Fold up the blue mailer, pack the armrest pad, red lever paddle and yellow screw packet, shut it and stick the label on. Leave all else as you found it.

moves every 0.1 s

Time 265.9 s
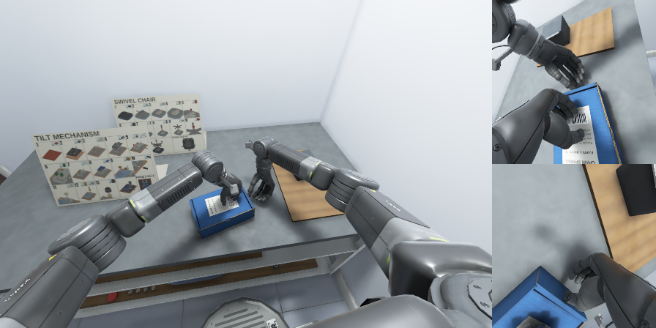C546 R503663358448568448564571529022t515529625i521566625m504566625r487566622l472568609e561597315 L480652345482597482431474432031t515476625i521430625m504430625r488430622l472428609e416600283 E486545

R501496500t500491500i500505500m500506500r500506500l500506500 L499500498t500506500i500485501m500493501r500494500l500494500
R504492501t500484500i500511501m500511500r500511500l500511500 L499496498t500511500i500478500m500486500r500489500l500489500
R508485503t500476499i500516500m500515500r500512500l500516500 L498490499t500515500i500472498m500483500r500488500l501488500
R512477505t501475498i500514500m501514500r500513500l500514500 L498482499i500477497m500489499r500490500l501493500e495490504
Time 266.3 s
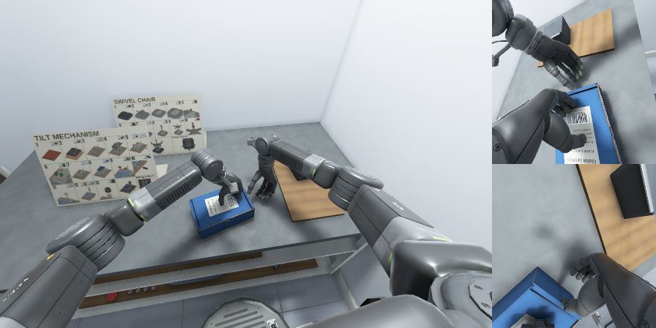C546 R505658359448568448564571529053t515511624i521579626m504578626r487577622l472582609e562596315 L479649344481597482431474432062t515487625i521406625m504415626r488419622l473416609e416599283 E486545

R515472504t501484499r500510500 L494477495501499499500i500499500m500497500
R515472501t500499500m500504500r500506500 L484476488502497498500i500511501l500497500
R514473497t499507501 L472478480504494497500i500513502m500502500
R512474494t499508501e518489500 L461480473506492495500
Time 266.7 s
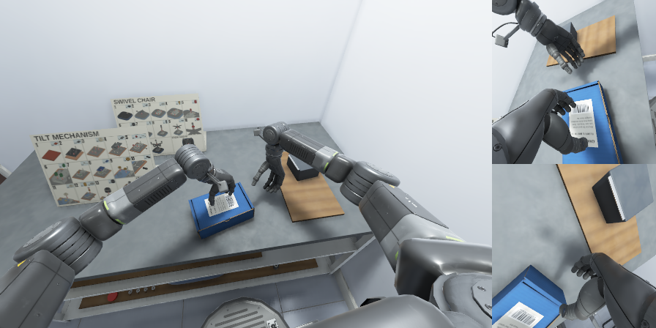C546 R511647359448568448564571529064t515506624i521584625m504585625r487585622l472588609e569592315 L471640339486598486435480427062t515492625i521414625m504415625r488415622l473413609e406597279 E486545

R511474492500499500500 L454481468506492494500i500503500
R511474491 L452482467506491495500
R511474491 L455482468506491495500
R512474492 L455482468507491494500
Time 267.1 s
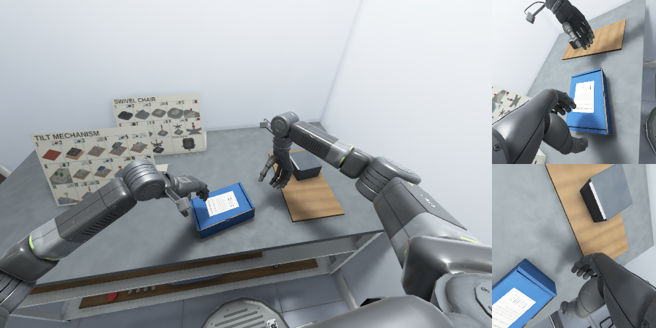C546 R517636356449568448564571530061t515509625i521584625m504585625r487585622l472588609e577588315 L452633326495600494444493418061t515492625i521416625m504415625r488415622l473413609e385598261 E486545

R510479493500500500500 L462484472506493495500
R508484494 L471488479504495497500
R504490496 L483493488502497498500
L493497495
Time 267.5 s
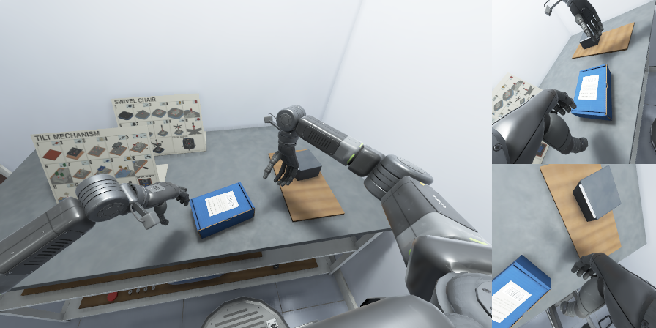C546 R519631355449569448564570530061t515509625i521584625m504585625r487585622l472588609e581585314 L442628319500600500449500414061t515492625i521416625m504415625r488415622l473413609e373594246 E486545

hold
hold
hold
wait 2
R500499498
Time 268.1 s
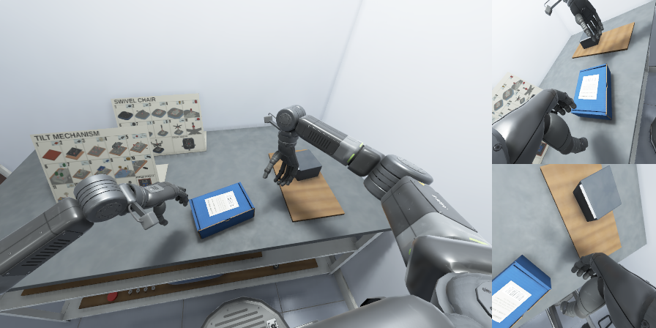C546 R519631355449568448564571530061t515509625i521584625m504585626r487585622l472588609e581585314 L442628319500600500449500414061t515492625i521416625m504415625r488415622l473413609e373594245 E486545

hold
hold
hold
hold
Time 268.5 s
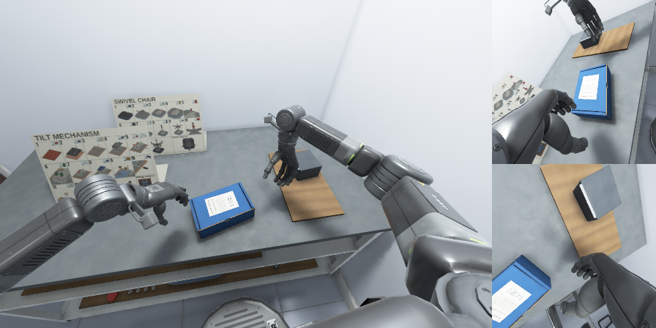C546 R519631354449568448564571530061t515509625i521584625m504585625r487585622l472588609e581585314 L442628319500600500449500414061t515492625i521416625m504415625r488415622l473413609e373594245 E486545

hold
hold
hold
hold
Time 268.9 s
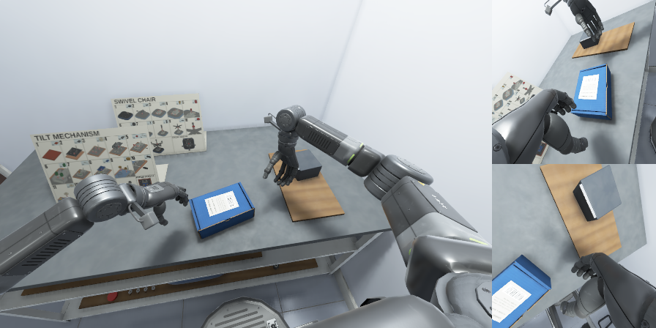C546 R519631354449568448564571530061t515509625i521584625m504585625r487585622l472588609e581585314 L442628319500600500449500414061t515492625i521416625m504415625r488415622l473413609e373594245 E486545

done
